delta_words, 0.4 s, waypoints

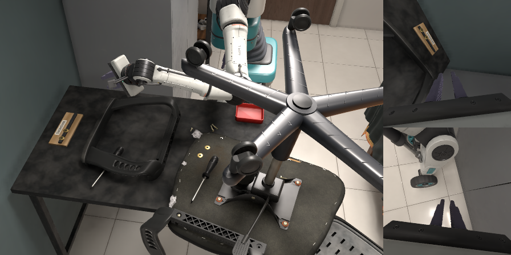R 221 1396 1856, -20 96 -20, -86 -8 50, 18. L -279 892 1094, -58 61 55, -48 -79 37, 26. Base. Camera 1845, 1 72 70, 100 -2 0

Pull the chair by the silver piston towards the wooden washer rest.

R right 0 L right 6 up 6 near 15 tipnear 2 ccw 8 tipleft 6 B500500500
